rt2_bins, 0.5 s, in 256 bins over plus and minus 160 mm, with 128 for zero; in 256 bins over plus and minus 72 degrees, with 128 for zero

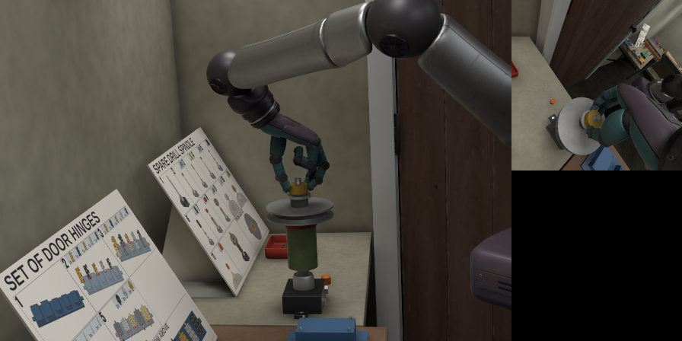R 494 186 230, 0 0 -100, -39 -92 0, 25, tips 15 26 124, 24 66 125, 6 67 124, -10 43 56, -22 42 51. Base. Camera -562 1080 559, 78 -59 -21, -61 -79 -7

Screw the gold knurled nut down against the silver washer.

0 128 128 128 128 128 208 159 127 111 131 129 137 129 128 137 130 128 128 128 128 128 128 128 128 128
